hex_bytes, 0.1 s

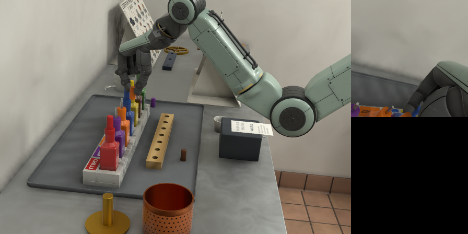R -82 396 1087, -3 100 3, -81 -4 59, 0, tips 20 43 148, 22 72 150, 8 54 76, -14 50 68. Base. Camera 594, 3 40 92, 100 -6 0

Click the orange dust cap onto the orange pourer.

84F840805800800800FFF800800800800800800800800800800800800800800800
